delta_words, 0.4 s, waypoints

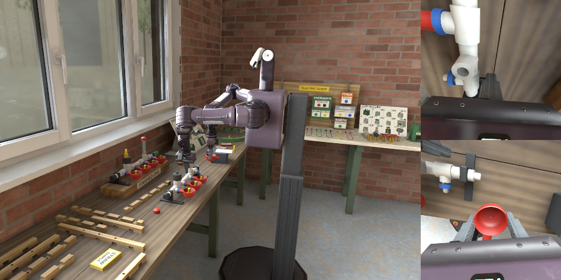R 15 577 1717, 0 100 0, 7 0 100, 58. L -124 647 1639, 8 97 25, -95 0 31, 0. Base. Camera 692, 1 27 96, 100 -2 0

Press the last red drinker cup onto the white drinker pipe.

R near 40 cw 41 close 10 L tipaway 0 B500501500
